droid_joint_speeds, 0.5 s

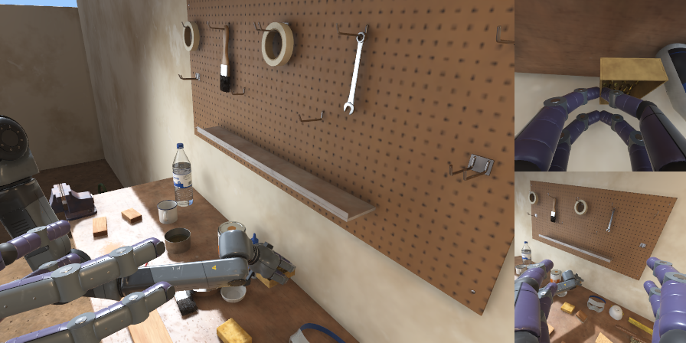R joints 20 18 10 119 -90 78 -142, 567 -93 606, 40 91 -7, 89 -37 25, 151, tips 22 -87 176, 22 87 176, -22 87 176, -22 -87 176. L joints 16 -6 20 79 -38 -52 -51, 716 534 94, 51 55 -67, -74 67 -1, 0, tips 22 7 175, 22 -8 175, -22 -7 174, -22 6 174. Torso joints 852. Camera 778 -335 834, -17 90 -41, 98 19 2

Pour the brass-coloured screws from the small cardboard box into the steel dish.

[0.00, 0.00, -0.01, 0.00, 0.00, 0.00, 0.00, 0.00, 0.000, 0.000, 0.000, 0.000, 0.000, 0.000, 0.000, 0.000, 0.000, 0.000, 0.000, 0.000, -0.33, -0.05, -0.08, 0.65, 0.52, -0.16, -0.68, 1.00, 0.000, 0.000, 0.000, 0.000, 0.000, 0.000, 0.000, 0.000, 0.000, 0.000, 0.000, 0.000, 0.000]
